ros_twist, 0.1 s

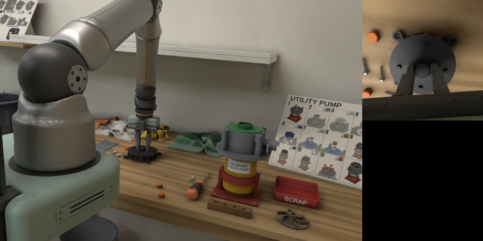R 573 193 43, -1 0 -100, 34 -94 -1, 26. Base. Camera -325 -480 448, 84 48 -25, 51 -86 7

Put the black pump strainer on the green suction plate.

twist: {linear: {x: -0.001, y: -0.079, z: 0.209}, angular: {x: 0.00, y: 0.00, z: 0.00}}
gripper: {position: 0.000}
cmd_vel: {linear: {x: 0.000, y: 0.000}, angular: {z: 0.00}}
